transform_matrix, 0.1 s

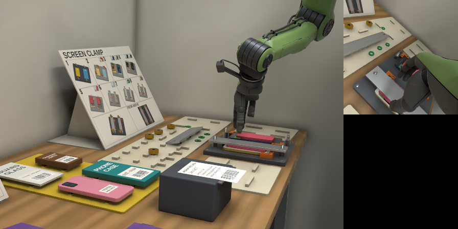R 148 -359 82, 8 2 -100, -70 -71 -7, 53, tips 15 13 124, 24 81 125, 6 81 125, -10 41 66. Base. Camera 996 449 345, -59 -78 -20, -80 60 4
matrix: 0.709 -0.701 0.075 0.148 -0.704 -0.710 0.020 -0.359 0.039 -0.067 -0.997 0.082; gripper: 0.053; thumb: 0.015 0.013 0.124; index: 0.024 0.081 0.125; middle: 0.006 0.081 0.125; ring: -0.010 0.041 0.066
base: 0.000 0.000 0.000

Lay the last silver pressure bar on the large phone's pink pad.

matrix: 0.820 -0.565 0.093 0.165 -0.571 -0.819 0.055 -0.374 0.045 -0.098 -0.994 0.082; thumb: 0.015 0.012 0.124
